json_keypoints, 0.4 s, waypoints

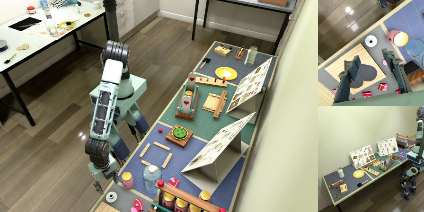R 270 -461 160, 0 -1 -100, 33 94 0, 66. Base. Camera 702 -795 1141, -34 63 -70, 88 48 1
{"arm": {"points": [270.1, -460.2, 280.4, 256.1, -501.3, 160.6, 284.7, -420.4, 160.2]}, "base": [0.0, 0.0, 0.000]}

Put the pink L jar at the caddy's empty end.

{"arm": {"points": [291.9, -366.4, 258.2, 284.9, -409.8, 138.6, 297.4, -324.9, 137.8]}, "base": [0.0, -0.1, 0.000]}
